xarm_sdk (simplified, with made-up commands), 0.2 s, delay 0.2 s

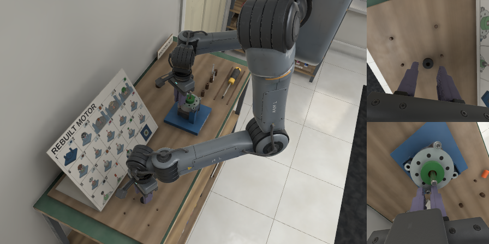R 309 29 127, 0 0 -100, -91 41 0, 14. L 252 408 58, 0 0 -100, 91 -41 0, 37. Base. Camera -37 849 1087, 23 -59 -78, -90 -44 6
right.set_servo_cartesian([309.0, 29.2, 127.4, 179.9, -0.1, -114.1])
right.set_gripper_position(123)
left.set_servo_cartesian([251.6, 408.0, 58.0, -179.8, 0.0, 65.8])
left.set_gripper_position(332)
base.move(0.0, 0.0, 0.0)

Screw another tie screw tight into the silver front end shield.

right.set_servo_cartesian([309.1, 29.2, 124.4, 179.8, 0.0, -111.4])
right.set_gripper_position(60)
base.move(0.0, 0.1, 0.0)
